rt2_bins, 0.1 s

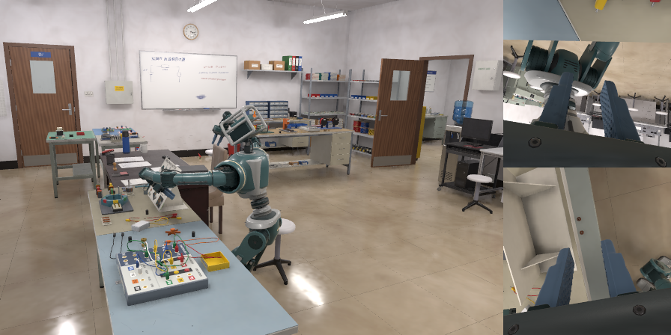R 385 -328 401, 44 0 -90, -65 -69 -32, 30. L 444 151 146, -69 -28 -67, 38 -93 0, 30. Base. Camera -714 2009 846, 33 -92 -23, -94 -34 2

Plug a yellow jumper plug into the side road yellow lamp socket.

0 128 128 128 128 128 128 186 123 125 110 128 129 127 186 128 128 128
